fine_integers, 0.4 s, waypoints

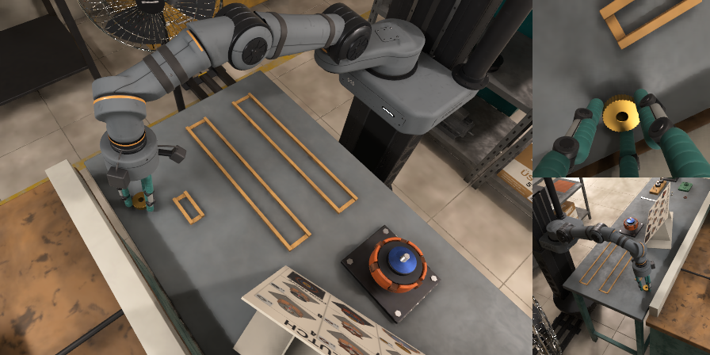R 756 -85 24, 15 -2 -99, -21 98 -5, 40. Base. Camera 787 377 752, -34 -39 -85, -78 62 3
75586,-8549,2360,-3172,29740,-483,4044,0,0,0

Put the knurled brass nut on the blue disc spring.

74623,-7461,8290,-3503,29388,-448,3126,-1,-2,-1
